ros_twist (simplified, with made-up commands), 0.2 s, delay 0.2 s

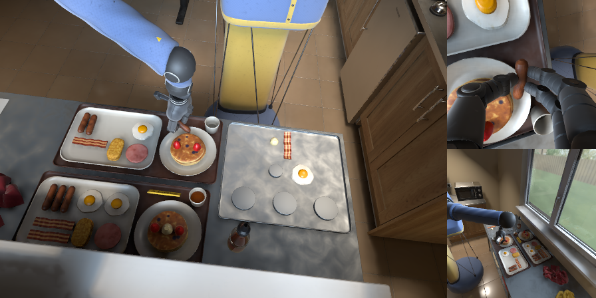R 494 -339 70, -19 -8 -98, -91 38 15, 11, tips 0 -17 177, 15 17 178, -15 16 178. Base. Camera 1116 -227 938, -51 6 -86, -1 100 7

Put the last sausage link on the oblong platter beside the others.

twist: {linear: {x: 0.000, y: 0.000, z: 0.058}, angular: {x: 0.16, y: -0.31, z: 0.03}}
gripper: {position: 0.008}
thumb: {thumb_x: 0.000, thumb_y: -0.005, thumb_z: 0.003}
index: {index_x: 0.000, index_y: 0.003, index_z: 0.005}
middle: {middle_x: 0.000, middle_y: 0.000, middle_z: 0.000}
cmd_vel: {linear: {x: 0.000, y: 0.000}, angular: {z: 0.00}}
